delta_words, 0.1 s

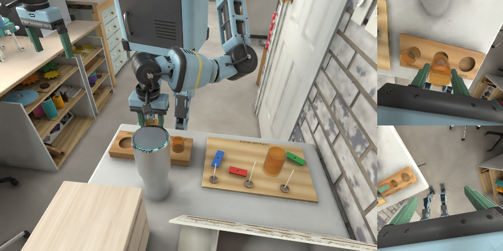R -410 290 685, 0 100 0, -93 0 35, 110. L -112 497 569, -1 100 0, -99 -1 14, 49. Base. Camera 620, 1 65 76, 100 -2 0

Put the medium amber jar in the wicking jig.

R right 0 L left 3 down 20 tipaway 0 close 12 B500500500
